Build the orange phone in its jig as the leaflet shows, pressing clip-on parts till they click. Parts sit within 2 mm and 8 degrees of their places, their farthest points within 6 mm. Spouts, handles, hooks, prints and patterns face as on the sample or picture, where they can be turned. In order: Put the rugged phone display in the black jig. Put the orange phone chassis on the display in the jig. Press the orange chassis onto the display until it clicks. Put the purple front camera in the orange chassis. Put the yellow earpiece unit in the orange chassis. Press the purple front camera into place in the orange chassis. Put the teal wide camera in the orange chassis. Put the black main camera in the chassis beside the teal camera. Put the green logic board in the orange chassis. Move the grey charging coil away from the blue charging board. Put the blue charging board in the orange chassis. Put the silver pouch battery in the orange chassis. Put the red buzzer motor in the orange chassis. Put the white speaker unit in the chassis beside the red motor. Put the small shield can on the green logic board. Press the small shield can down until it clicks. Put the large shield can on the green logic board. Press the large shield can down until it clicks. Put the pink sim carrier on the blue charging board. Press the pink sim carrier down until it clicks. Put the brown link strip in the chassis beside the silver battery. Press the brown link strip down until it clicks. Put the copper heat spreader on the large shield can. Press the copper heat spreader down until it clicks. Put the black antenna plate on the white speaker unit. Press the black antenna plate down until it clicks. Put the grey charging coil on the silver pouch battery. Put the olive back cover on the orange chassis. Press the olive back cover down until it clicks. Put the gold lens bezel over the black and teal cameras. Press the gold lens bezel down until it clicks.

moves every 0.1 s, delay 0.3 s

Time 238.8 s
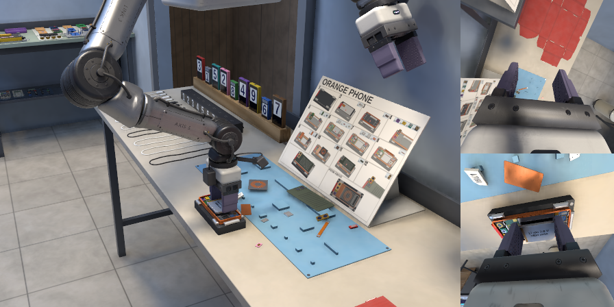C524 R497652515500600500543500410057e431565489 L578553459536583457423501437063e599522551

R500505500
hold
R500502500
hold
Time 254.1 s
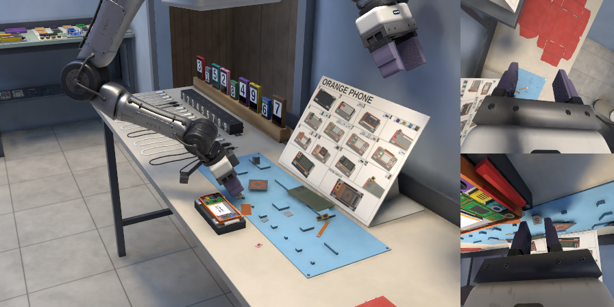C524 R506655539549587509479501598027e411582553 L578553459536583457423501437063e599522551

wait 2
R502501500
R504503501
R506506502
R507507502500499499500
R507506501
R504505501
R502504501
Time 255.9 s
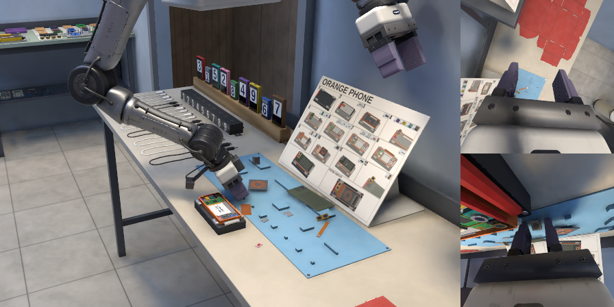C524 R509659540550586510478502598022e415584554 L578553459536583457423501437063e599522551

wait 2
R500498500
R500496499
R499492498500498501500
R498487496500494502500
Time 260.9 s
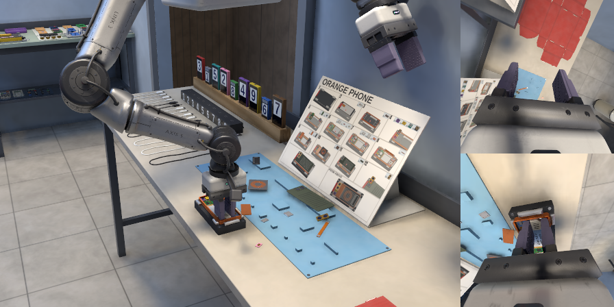C524 R498654506500600501409501458020e424572501 L578553459536583457423501437063e599522551

R500498500
R500495500499500500500
R500491500
R500489501
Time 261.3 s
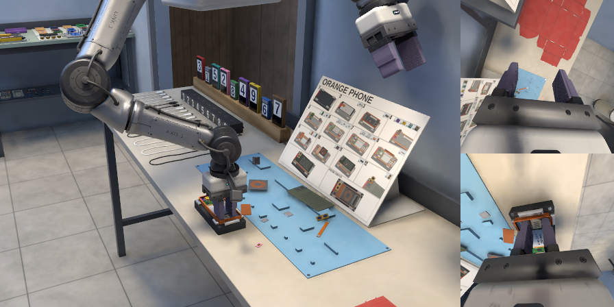C524 R498653506500600501409501458020e424572501 L578553459536583457423501437063e599522551

R500491500
R500495499
hold
R500499500
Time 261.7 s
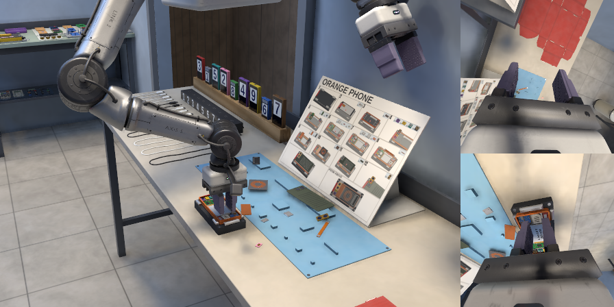C524 R498649506500600500409500458020e423570500 L578553459536583457423501437063e599522551

hold
hold
R503499500499499500500
R509498501499498500509
R523501503500497500500
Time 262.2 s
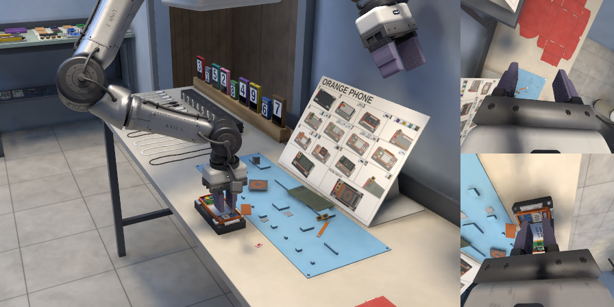C524 R498649506500600500409500458020e423570500 L578553459536583457423501437063e599522551

R535506505501496500500
R543511506500495500500
R543514505500494500500
R537513504500495500500
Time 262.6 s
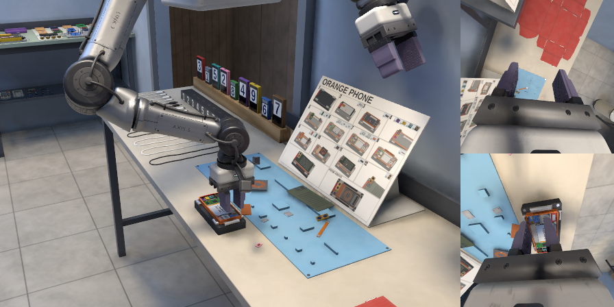C524 R507650506500600500411500454029e430574500 L577553459536583457423501437063e599522551

R528510503500496500500e529507502
R516506502
R508503501
hold
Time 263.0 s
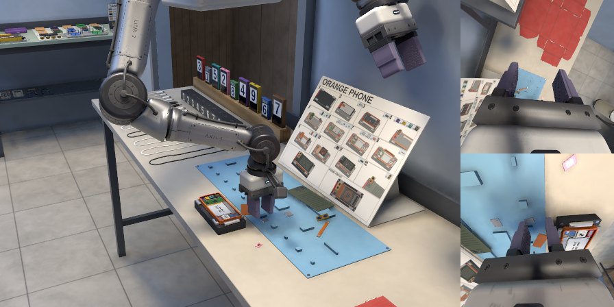C524 R522655508500600500415500447029e446580502 L578553459536583457423501437063e599522551

R501500500500499499500
R500500500
R500500500500500500500
hold
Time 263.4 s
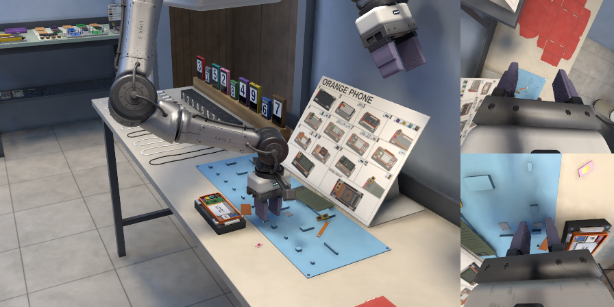C524 R524656508500600500415500447029e448580502 L578553459536583457423501437063e599522551

R500500500
hold
R500503500500498500500
R500505500500496500500
R501507500500495500500
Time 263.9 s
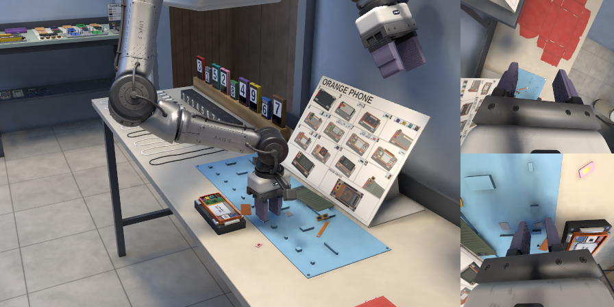C524 R524656508500600500415500447029e448580502 L578553459536583457423501437063e599522551

R501509500500494500500
R501509500500495500500
R500508500
R500505500
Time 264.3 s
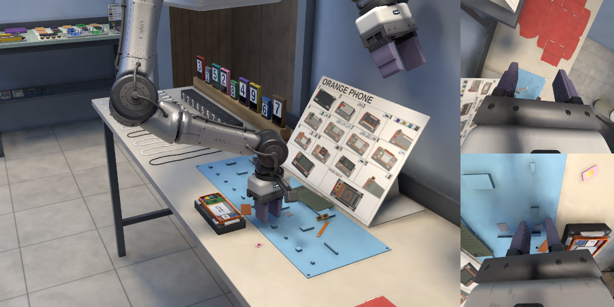C524 R525659508500600500420500441029e450581503 L578553459536583457423501437063e599522551

R500503500
hold
R499501500
R499500500500500500485
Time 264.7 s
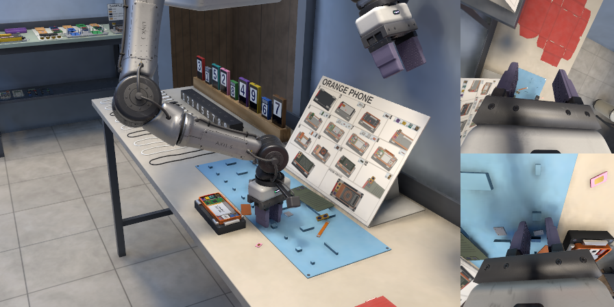C524 R525661508500600500421500439029e450581503 L578553459536583457423501437063e599522551

R500500500
hold
hold
hold
hold
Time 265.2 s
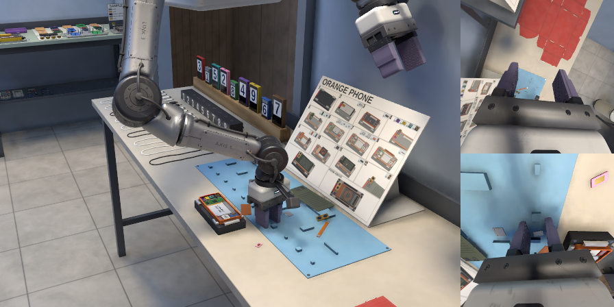C524 R525661508500600500421500439027e450581503 L578553459536583457423501437063e599522551

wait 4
R501500501
hold
hold
R501498501
R501495501
R501490501
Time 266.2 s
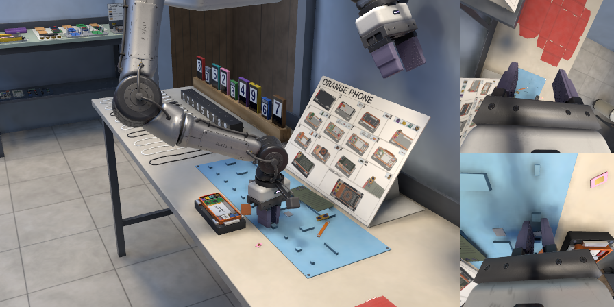C524 R525661508500600500421500439017e451581503 L578553459536583457423501437063e599522551

R501485500
R499482501500497500500
R494483501500493500500
R486485505500485500500
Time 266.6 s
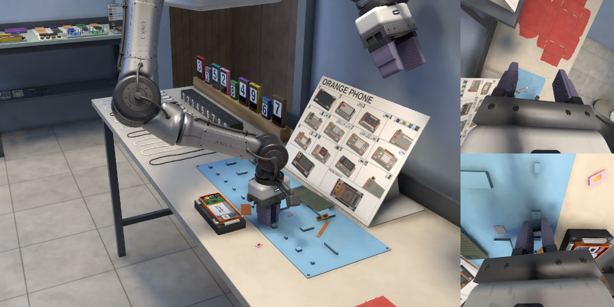C524 R525658508500600500421500439017e449580502 L578553459536583457423501437063e599522551

R478488508500477500500
R472492511500471500500
R470496512500468500500e482485486
R470499513500467500500
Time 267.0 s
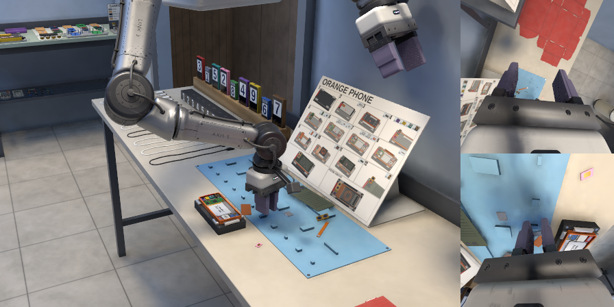C524 R521651510500600500431500427017e443577498 L578553459536583457423501437063e599522551

R470500512500467500500
R470500513500467501500
R470500513500467501500
R472500512500468500500
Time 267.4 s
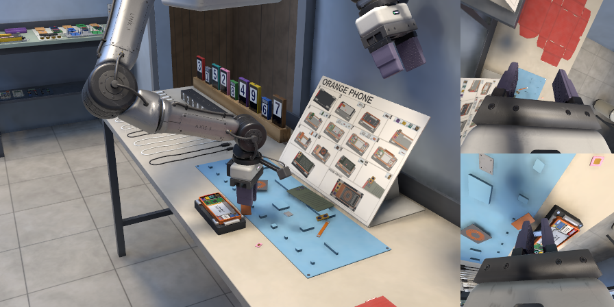C524 R507650516500600500478500402017e435571494 L578553459536583457423501437063e599522551

R473500510500471500500
R477501509500476500500
R483502507501482500500
R490503504501489500500
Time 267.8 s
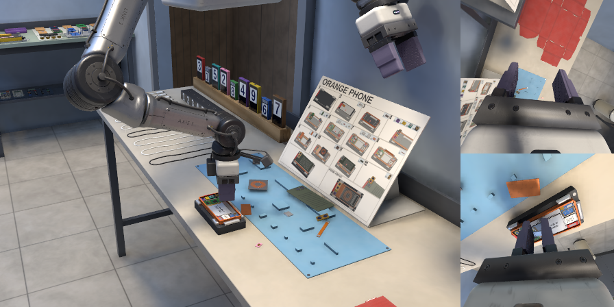C524 R495650521500600499524499403017e429565491 L578553459536583457423501437063e599522551

R495505502500494501500
R499505501
R500504501500500500500
R500502500
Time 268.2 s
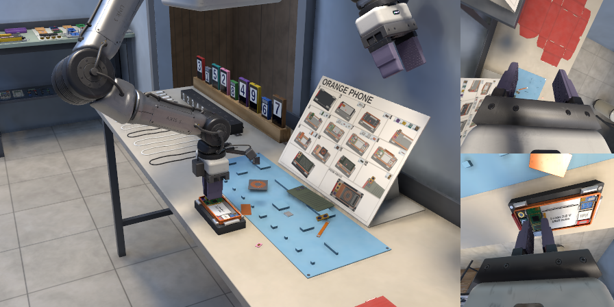C524 R490651524500600500543500410017e427564490 L578553459536583457423501437063e599522551

hold
R500501500
hold
R500500500
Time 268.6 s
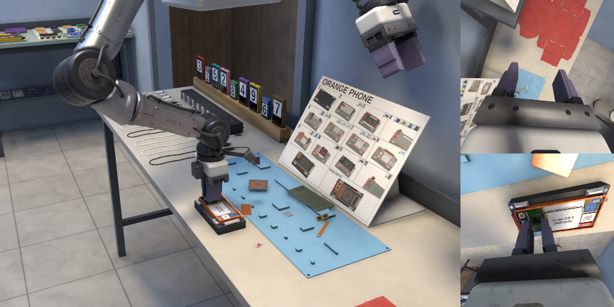C524 R489652524500600500543500410017e427564491 L578553459536583457423501437063e599522551

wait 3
R500501500
R500502500
R501503500
R501504500
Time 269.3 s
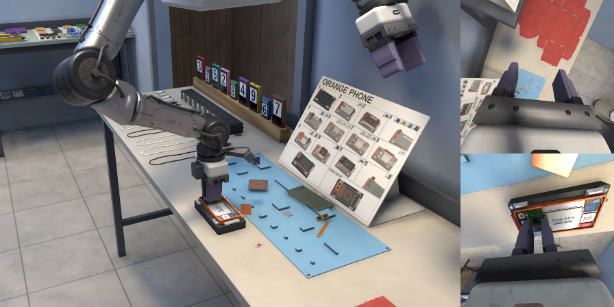C524 R490652524500600500543500409017e428564491 L578553459536583457423501437063e599522551

hold
hold
hold
R499500500500500500504
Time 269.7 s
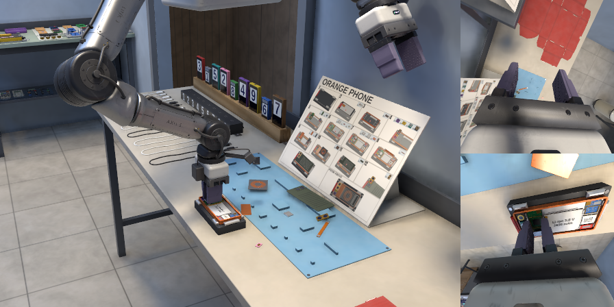C524 R490654524500600500543500410017e428565491 L578553459536583457423501437063e599522551

hold
R500500500
hold
hold
hold
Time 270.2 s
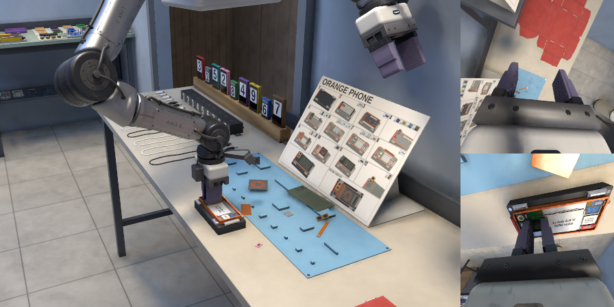C524 R490654524500600500543500410019e428565491 L578553459536583457423501437063e599522551

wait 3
R499500500
hold
R499500500500500500479
hold
hold
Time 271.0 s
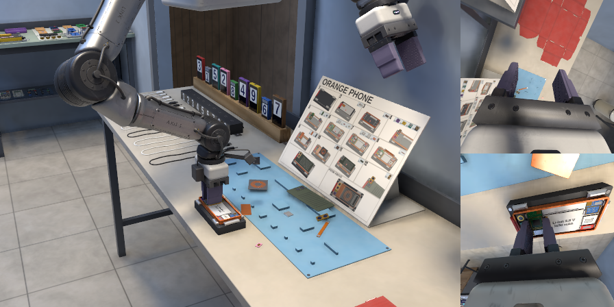C524 R489654524500600500543500410021e428565491 L578553459536583457423501437063e599522551

hold
hold
hold
hold
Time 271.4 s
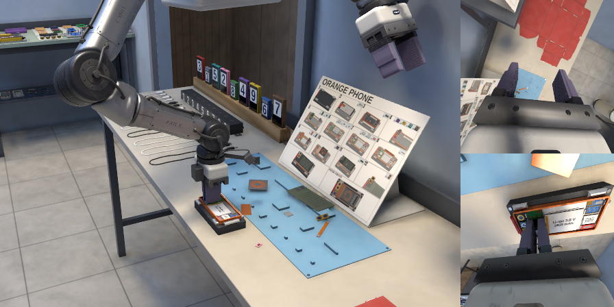C524 R489654524500600500543500410000e428565491 L578553459536583457423501437063e599522551

R500501500
R500502500
R500505500
R500507500e504501499
R500507500
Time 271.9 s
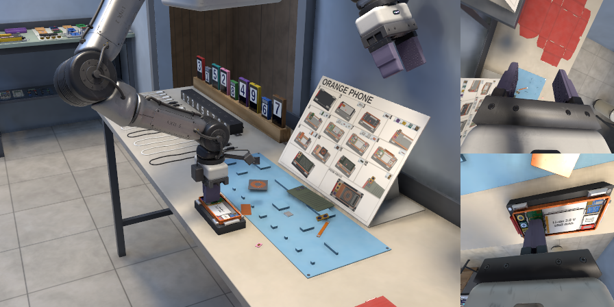C524 R489654524500600500543500410000e428565491 L578553459536583457423501437063e599522551

R500509500
hold
hold
hold
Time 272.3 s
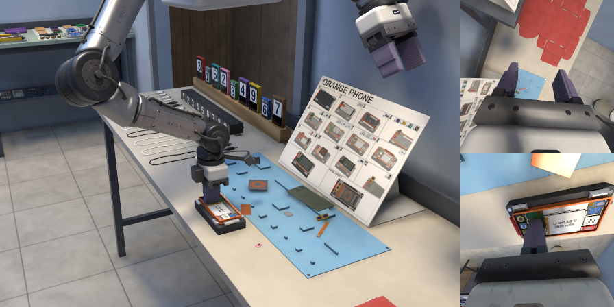C524 R489655524500600500543500409000e429565491 L577553459536583457423501437063e599522551

hold
hold
hold
hold
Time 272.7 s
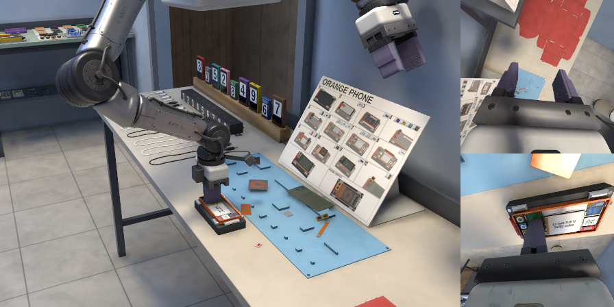C524 R490655524499600500543500410000e429565491 L578553459536583457423501437063e599522551

hold
hold
hold
hold
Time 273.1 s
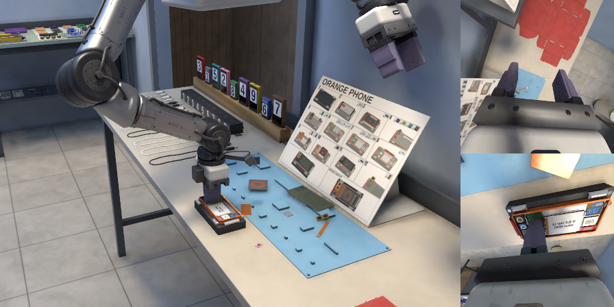C524 R490655524499600500543500410000e429565491 L578553459536583457423501437063e599522551

hold
hold
hold
R499507501
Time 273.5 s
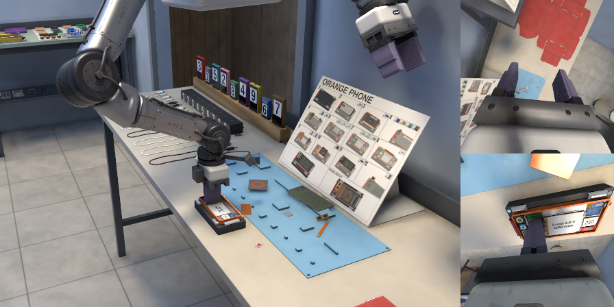C524 R490655524500600500543500410000e429565491 L578553459536583457423501437063e599522551

R500500501500500500510
R500500501500500500505
hold
hold
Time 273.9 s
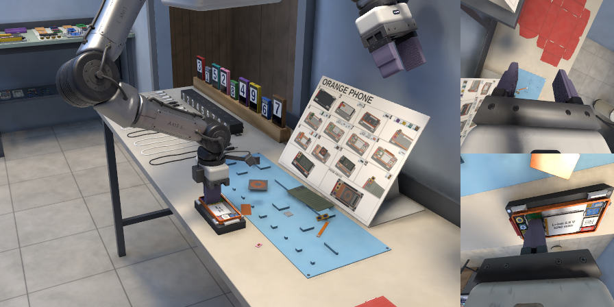C524 R490654524499600500543500410000e429565491 L578554459536583457423501437063e599522551

hold
R500500501
R500498500
R503494500500503500500
